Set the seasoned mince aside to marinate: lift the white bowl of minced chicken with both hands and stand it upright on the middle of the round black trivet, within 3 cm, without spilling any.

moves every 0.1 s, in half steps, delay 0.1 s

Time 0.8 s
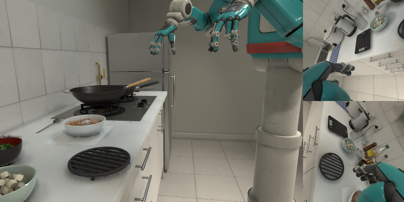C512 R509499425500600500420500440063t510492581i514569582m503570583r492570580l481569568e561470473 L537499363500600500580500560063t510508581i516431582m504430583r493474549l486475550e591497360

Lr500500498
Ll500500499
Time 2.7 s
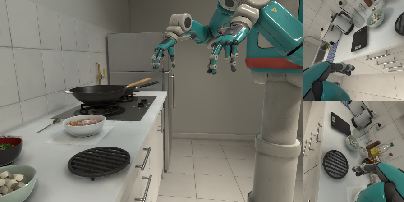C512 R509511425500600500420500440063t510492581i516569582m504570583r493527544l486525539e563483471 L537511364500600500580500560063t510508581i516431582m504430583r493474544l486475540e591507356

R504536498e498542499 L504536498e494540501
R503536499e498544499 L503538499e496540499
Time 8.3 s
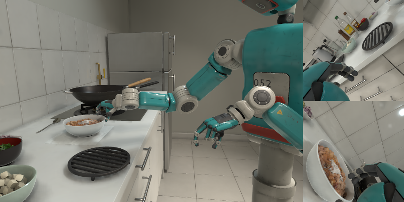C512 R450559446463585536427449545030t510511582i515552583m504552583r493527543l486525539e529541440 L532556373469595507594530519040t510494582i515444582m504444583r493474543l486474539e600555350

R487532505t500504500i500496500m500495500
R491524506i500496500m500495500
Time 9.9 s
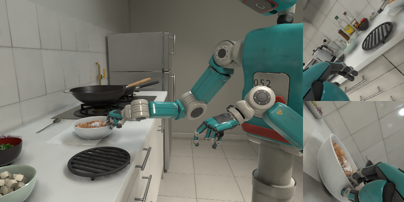C512 R461566439462585536426449544001t510528582i516539583m505539583r493527543l486525539e536546440 L532556373469595507594530519040t510494582i515444582m504444583r493474543l486474539e600555350

R580498453t506532472i494477487m498480486l501500498e547522495
R580498453m499482488r500500498e544520491
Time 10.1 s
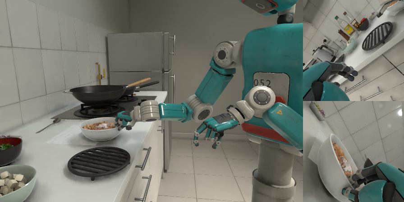C512 R469566434462585536427449545000t510529581i516537583m503537582r493527542l486525539e542549440 L532556373469595507594530519040t510494582i515444583m504444583r493474543l486474539e600555350

R577498453t506531474m499482488r500500498l500500498e544518489
R568498459e537514489
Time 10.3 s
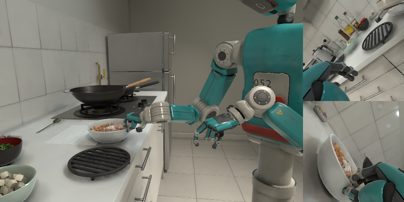C512 R478566428462585536427449545000t511529581i516537583m504537582r494526541l486525537e547551439 L532556373469595507594530519040t510494582i515444582m504444583r493474543l486474539e600555350

R558498467r500500498l500500498
R544498474
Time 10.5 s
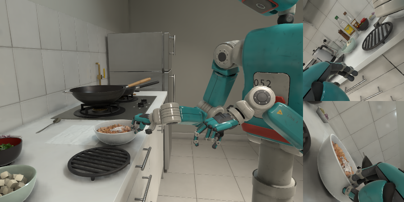C512 R484566424462585536427449545000t511529581i516536583m504537582r494526540l486525536e551553438 L532556373469595507594530519040t510494582i515444583m504444583r493474543l486474539e600555350

R533498479
R523498487
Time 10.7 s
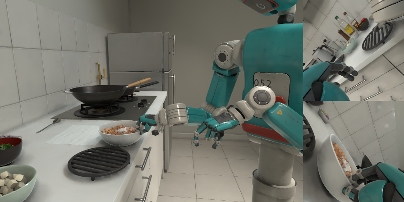C512 R489566422462585536427449545000t511529581i516537583m504537582r494526539l486525535e554554437 L532556373469595507594530519040t510494582i515444582m504444583r493474543l486474539e600555350

R514500493
Rt505531475i494478487r500501499l500501499
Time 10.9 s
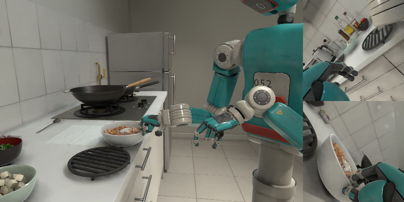C512 R490566421462585536427449545000t511529581i516537583m504537582r494526539l486525535e556554437 L532556373469595507594530519040t510494582i515444582m504444583r493474543l486474539e600555350

hold
hold
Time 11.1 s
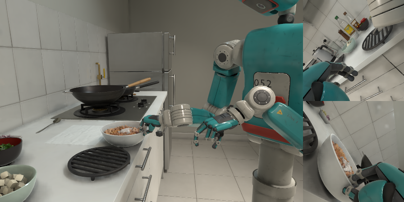C512 R491566421462585536427449545000t511529581i516537583m504537582r494527538l486526535e556554437 L532556373469595507594530519040t510494582i515444582m504444583r493474543l486474539e600555350

hold
hold
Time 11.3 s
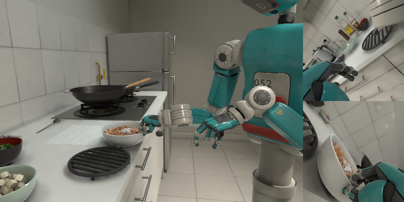C512 R491566420462585536427449545000t511529581i516537583m504537582r494527538l486526534e556554437 L532556373469595507594530519040t510494582i515444582m504444583r493474543l486474539e600555350

hold
R501500498
hold
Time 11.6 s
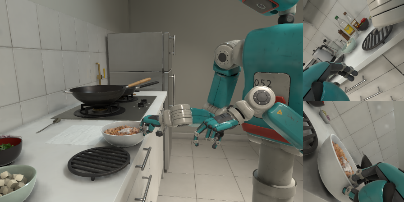C512 R491566421462585536427449545000t511529581i516537583m504537582r494527538l486526534e556554437 L532556373469595507594530519040t510494582i515444583m504444583r493474543l486474539e600555350

hold
hold
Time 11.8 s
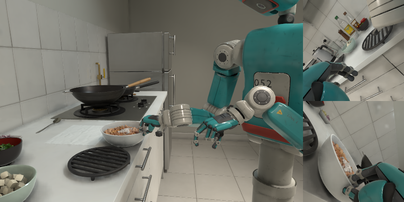C512 R490566420462585536427449545000t511530581i516537583m504537582r494527538l486526534e556554436 L532556373469595507594530519040t510494582i515444582m504444583r493474543l486474539e600555350

Rt502519489i497486494m499489494 Lt500510500i500490500m500490500
Rt500502500i500499500m500499500 Lt500514500i500487500m500486500
Rt500498500i501502500m501502500
